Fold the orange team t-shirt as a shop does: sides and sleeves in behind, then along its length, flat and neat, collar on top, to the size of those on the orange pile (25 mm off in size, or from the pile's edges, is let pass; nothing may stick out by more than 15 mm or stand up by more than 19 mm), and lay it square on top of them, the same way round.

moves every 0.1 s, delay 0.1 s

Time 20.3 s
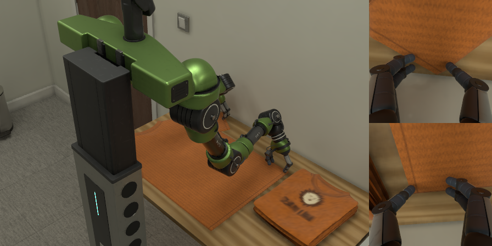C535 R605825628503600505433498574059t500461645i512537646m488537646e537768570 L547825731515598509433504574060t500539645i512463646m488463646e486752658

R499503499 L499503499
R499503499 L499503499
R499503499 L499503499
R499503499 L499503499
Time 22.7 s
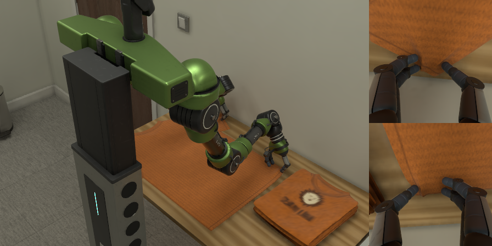C535 R603827629503600505433499574044t500468645i512530646m488528646e537768571 L546827731515598509433504574042t500530645i512469646m488472646e485753658

R496502502t500504500i500496500m500495500 Lt500495500i500505500m500504500
R496502502t500504500i500496500m500495500 L496502496t500495500i500505500m500504500
R496502502t500504500i500496500m500495500 Lt500495500i500505500m500504500
R495502502t500504500m500495500 L497502497t500495500m500504500
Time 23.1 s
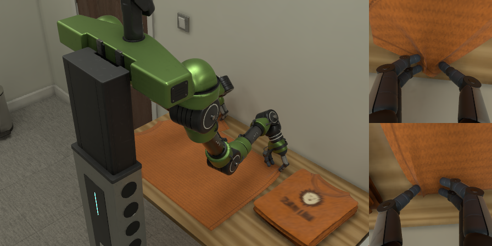C535 R602827630503600505433499574035t500472645i512525646m488522646e537767571 L546827730515598509433504574032t500524645i512473646m488477646e484754657

R495502502t500504500i500497501m500495500 L496502497t500495500i500504500m500504500
R495502502t500504500i500497501m500495500 L496502497t500495500i500504500m500504500
R495501502t500504501i500497501m500495500 L496502497t500495500i500504500m500504500
R495502502t500504500i500496500m500495500 L496502497t500495500i500504500m500504500
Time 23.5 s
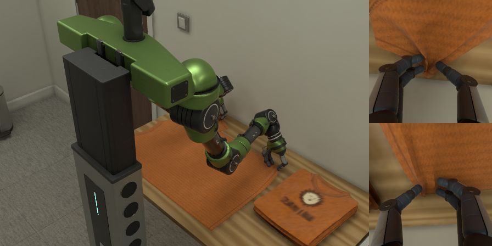C535 R601827631503600505433499574026t500475645i512520646m488516647e536767571 L545827729515598509433504574022t500518645i512477646m488482646e484755656

R495502502t500504500i500496500m500495500 Lt500495500i500504500m500504500
R495502502t500505500i500496500m500495500 L497502497t500495500m500504500
R495502502i500496500m500495500 L497502497t500495500i500503501m500504500
R496502502t500504500i500496501m500495500 L497502497t500495500i500503501m500504500
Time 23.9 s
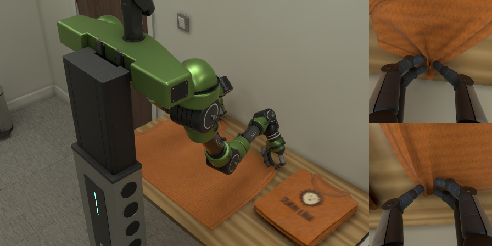C535 R600827631503600505433499574018t500479645i512516646m488511647e536767572 L545827729515598509433504574013t500513645i512480646m488486646e483756656

R496502502t500505500i500496501m500495500 L497502497t500495500i500503501m500504500
R496502502i500496500m500495500 Lt500495500i500504500m500505500
R497502501t500505500i500495500m500494500 L497502498t500495500i500504500m500505500
Rt500505500i500495500m500494500 Lt500494500i500504501m500505500
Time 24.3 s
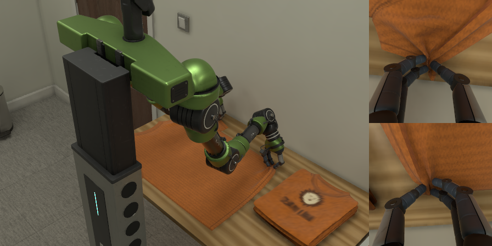C535 R599827632503600505433499574007t500484645i512511646m488505647e536767572 L544827728515598509433504574004t500507646i512484646m488490647e482756655

Rt500505500 Li500504500m500506499
Rt500501500i500495500 L498503499t500499499i500505500m500507499
Ri500495500 Li500501500m500506499
Ri500494500 Lt500486493i500509497m500511495
Ri500499500 Lt500475486i500516493m500518490
Rt500512495i500492496m500490495 Lt500469480i500522489m500524486
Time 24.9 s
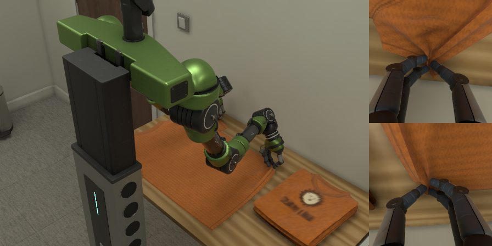C535 R599827633503600505433498574003t500484646i512506647m488502648e536767572 L544827728515598509433504574000t500506646i512486646m488492648e482757655

Rt500523489i500484491m500483490
Rt500529484i500478488m500478486 Lt500471481i500521491
hold
Ri500480489
Rm500478487
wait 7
Li500520491
hold
hold
hold
hold
R499500499 L499498499501500500500
R499498499 L499494498
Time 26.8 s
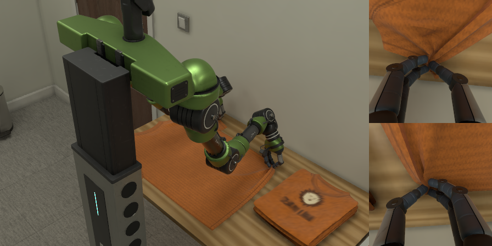C535 R599827632503600505433498574000t500487645i512504646m488500646e536767572 L544827728515598509433504574000t500505646i512487645m488491648e482757655

R499495499501500499500 L499490498
R499493498 L498486497501500499500
R498491498502500498500 L497483497
R498490498 L497481496501500499500
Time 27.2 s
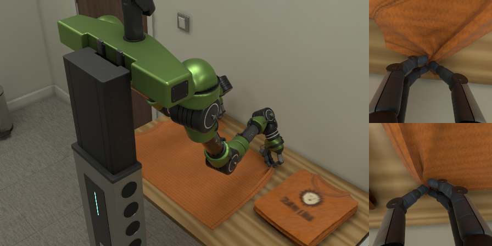C535 R599826632503600505433498574000t500487645i512503646m488500646e535768571 L544825728515598510433503574000t500505645i512488645m488491648e481758654

R498490498502500498500 L497480496501500499500
R498489498502500498500 L497480495502500499500
R498489497502500498500 L496479495
R497489496502500498500 L494478494502500499500
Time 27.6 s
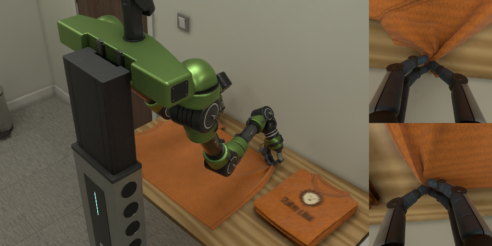C535 R599823632505600507433498574000t500488644i512502645m488501647e534769570 L543819727517598511433503574000t500505645i512488645m488491648e479760652

R496489495502500497500 L492476493
R495488495502500497500 L490475491502500499500
R494487494502500497500 L488474488502500499500
R493488493502500497500 L485475486502500498500
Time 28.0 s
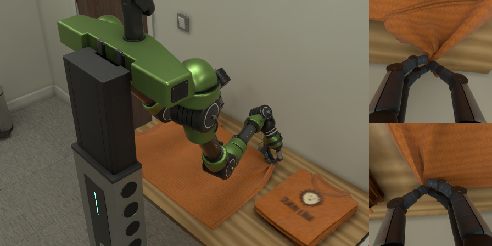C535 R598819631508599510433498574000t500488644i512502645m488501647e532771567 L541811725518598513433502574000t500505645i512488645m488491648e476763649

R492488492503500497500 L484475484
R491489492503500497500 L482476483502500499500
R490490491503500497500 L481477481502500499500
R490490491502500496500 L479478480502500499500
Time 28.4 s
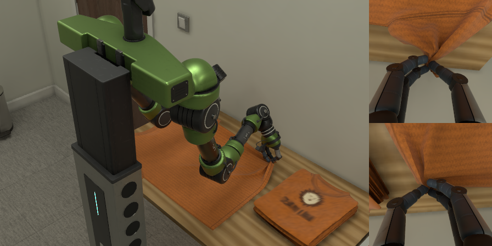C535 R596816629511599512433499574000t500488644i512502645m488501647e529773564 L537804721519597515433502574000t500505645i512488645m488491648e472767645

R490491489502500496500 L478480479502500499500
R489491489503500497500 L477481478502500499500
R489492489503500497500 L476483478502500499500
R489493489503500497500 L476486477
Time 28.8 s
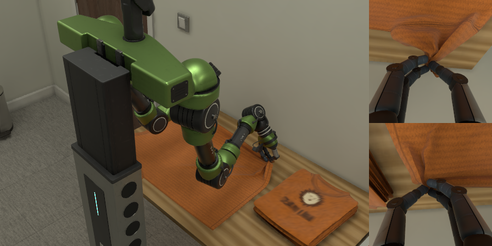C535 R592813626516598515432499574000t500488644i512502645m488501646e525775559 L529797714521596517433501574000t500505645i512488645m488491648e466772640

R489495489502500497500 L476489477501500499500
R489496489502500497500 L477492478501500498500
R489497490502500497500 L478493479502500498500
R489497490502500497500 L478495480
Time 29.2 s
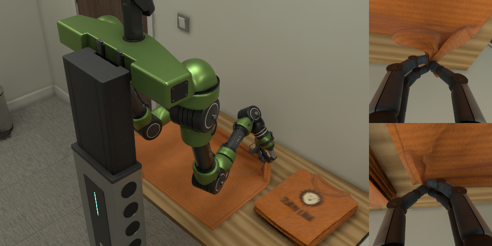C535 R589811623518597518432499574000t500488644i512502645m488501646e522777555 L523793708522596519433501574000t500505645i512488645m488491648e460775635

R490498490502500498500 L479495480
R491498490502500498500 L480496481501500499500
R491499491502500498500 L481497482
R491499492502500498500 L482498483502499499500
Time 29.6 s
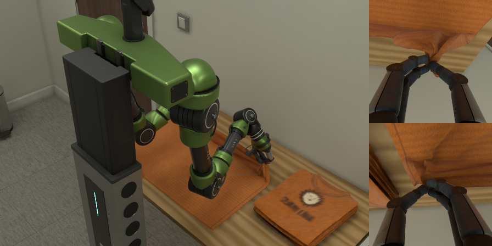C535 R586810620522596520432500574000t500488644i512501645m488501646e518779550 L515791701524595521433501574000t500505645i512488645m488491648e453778629

R492499493 L483498484
R493499494501500498500 L485499486
R495499495 L490499490
hold
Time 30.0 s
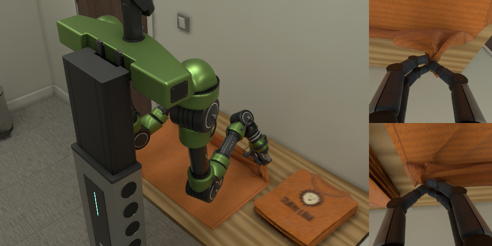C535 R583810618523595522432500574000t500488644i512501645m488501646e516780547 L510791696525594522432500574000t500505645i512488645m488491648e448779625

hold
hold
hold
hold
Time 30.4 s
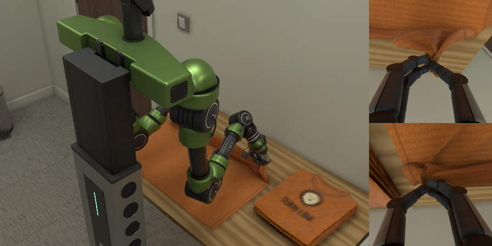C535 R583810617524595522432500574000t500488644i512501645m488501646e515780546 L509791695524594522432500573000t500505645i512488645m488491648e447780624

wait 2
R499500499 L499499499
R498501498501500500500 L496500496501500499500
R496502496501500499500 L491502492
R494502494502500498500 L487504488502500498500
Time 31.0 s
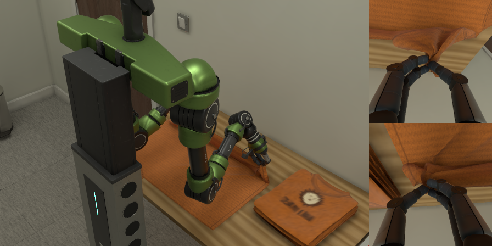C535 R582810617524594522432500574000t500488644i512501645m488501646e515780546 L508791695525594523432500573000t500505645i512488645m488491648e446780624

R492503492502500498500 L484505485502501498500
R491503491503500497500 L482507483502501498500m500524487
R491505491503500497500 L481509481503500498500
R491506491503500497500 L479511480503500497500
